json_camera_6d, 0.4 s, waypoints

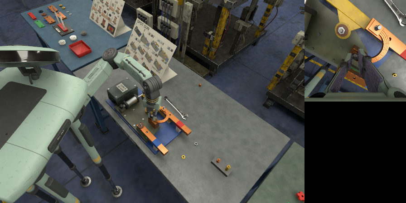R -1 76 1087, -1 62 79, 97 21 -15, 16. Base. Camera 1005, 0 -62 -79
{"arm": {"position": [-0.001, 0.076, 1.087], "rotation": [0.254, -0.759, 0.599, 0.967, 0.205, -0.151], "gripper": 0.016}, "base": [0.000, 0.000, 0.000]}

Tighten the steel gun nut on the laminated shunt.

{"arm": {"position": [0.000, 0.074, 1.088], "rotation": [0.300, -0.752, 0.587, 0.954, 0.241, -0.179], "gripper": 0.007}, "base": [0.000, 0.000, 0.000]}
